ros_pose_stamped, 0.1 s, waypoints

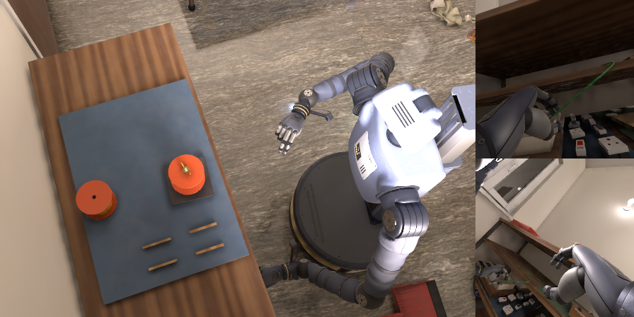R 328 -144 689, 52 67 -53, 33 42 85, 43, tips 15 18 124, 24 76 125, 6 75 125, -10 40 66, -21 39 59. L 525 232 460, 86 -22 -46, -51 -32 -80, 16, tips 15 -31 125, 24 -62 125, 7 -63 125, -10 -40 66, -22 -39 59. Base. Camera 620 506 2355, -7 -36 -93, -99 15 1
right_pose: {position: {x: 0.3276, y: -0.1442, z: 0.6894}, orientation: {x: 0.286, y: 0.827, z: 0.458, w: 0.157}}
right_gripper: {position: 0.0426}
right_thumb: {thumb_x: 0.0151, thumb_y: 0.0180, thumb_z: 0.1242}
right_index: {index_x: 0.0237, index_y: 0.0758, index_z: 0.1254}
right_middle: {middle_x: 0.0063, middle_y: 0.0755, middle_z: 0.1251}
right_ring: {ring_x: -0.0100, ring_y: 0.0401, ring_z: 0.0658}
right_little: {little_x: -0.0215, little_y: 0.0393, little_z: 0.0592}
left_pose: {position: {x: 0.5250, y: 0.2323, z: 0.4596}, orientation: {x: -0.663, y: 0.538, z: -0.472, w: 0.220}}
left_gripper: {position: 0.0161}
left_thumb: {thumb_x: 0.0152, thumb_y: -0.0311, thumb_z: 0.1245}
left_index: {index_x: 0.0238, index_y: -0.0620, index_z: 0.1251}
left_middle: {middle_x: 0.0066, middle_y: -0.0625, middle_z: 0.1254}
left_ring: {ring_x: -0.0096, ring_y: -0.0405, ring_z: 0.0656}
left_little: {little_x: -0.0215, little_y: -0.0387, little_z: 0.0593}
base: {forward: 0.0000, left: 0.0000, turn_left: 0.000}

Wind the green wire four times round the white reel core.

right_pose: {position: {x: 0.3275, y: -0.1442, z: 0.6895}, orientation: {x: 0.286, y: 0.830, z: 0.456, w: 0.151}}
right_gripper: {position: 0.0431}
right_thumb: {thumb_x: 0.0151, thumb_y: 0.0172, thumb_z: 0.1244}
right_index: {index_x: 0.0239, index_y: 0.0763, index_z: 0.1256}
right_middle: {middle_x: 0.0063, middle_y: 0.0751, middle_z: 0.1242}
right_ring: {ring_x: -0.0100, ring_y: 0.0401, ring_z: 0.0656}
right_little: {little_x: -0.0219, little_y: 0.0383, little_z: 0.0601}
left_pose: {position: {x: 0.5220, y: 0.2331, z: 0.4609}, orientation: {x: -0.663, y: 0.538, z: -0.472, w: 0.220}}
left_gripper: {position: 0.0159}
left_thumb: {thumb_x: 0.0153, thumb_y: -0.0313, thumb_z: 0.1249}
left_index: {index_x: 0.0238, index_y: -0.0621, index_z: 0.1251}
left_middle: {middle_x: 0.0068, middle_y: -0.0622, middle_z: 0.1248}
left_little: {little_x: -0.0213, little_y: -0.0389, little_z: 0.0588}
base: {forward: -0.0004, left: 0.0000, turn_left: 0.001}
